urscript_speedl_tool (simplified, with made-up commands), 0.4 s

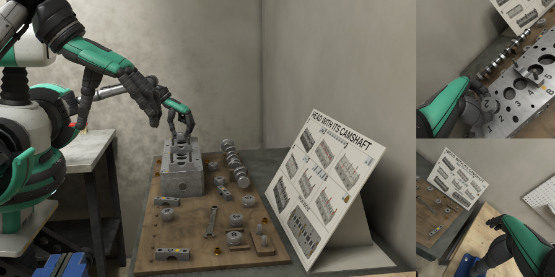R -152 127 616, 0 100 0, 100 0 7, 96, tips 15 -12 123, 21 106 124, 4 106 125, -13 107 122, -28 104 102. L -118 354 1435, 0 100 0, -100 0 9, 28, tips 15 -23 124, 24 -66 126, 6 -67 125, -11 -43 56, -22 -42 51. Base. Camera 1341, -1 26 97, 100 5 0

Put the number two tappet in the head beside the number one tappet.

right: speedl(in_tool([0.000, 0.000, 0.000, 0.00, 0.00, 0.00]), a=5)
right: rq_move(0)
right: set_thumb([0.000, 0.000, 0.000])
right: set_index([0.000, 0.000, 0.000])
right: set_middle([0.000, 0.000, 0.000])
right: set_ring([0.000, 0.000, 0.000])
right: set_little([0.000, 0.000, 0.000])
left: speedl(in_tool([0.001, -0.001, 0.029, 0.00, 0.00, 0.00]), a=5)
left: rq_move(221)
left: set_thumb([0.000, 0.000, 0.000])
left: set_index([0.000, 0.000, 0.000])
left: set_middle([0.000, 0.000, 0.000])
left: set_ring([0.000, 0.000, 0.000])
left: set_little([0.000, 0.000, 0.000])
set_base([0.000, 0.000, 0.000])
